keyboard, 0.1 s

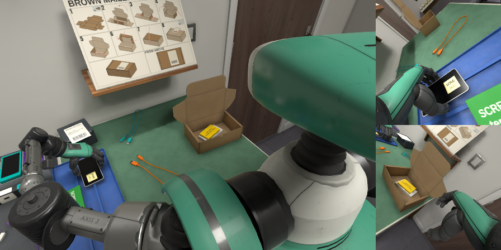R 306 479 738, -14 98 10, -83 -17 54, 66, tips 15 6 124, 24 87 126, 7 87 126, -10 40 66, -21 39 60. L -384 629 500, -1 100 -1, -84 -2 -55, 63, tips 16 -7 124, 21 -85 125, 4 -86 125, -12 -85 122, -28 -83 109. Base. Camera 1502, -1 64 77, 100 2 0

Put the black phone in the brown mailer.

L> r1 x15
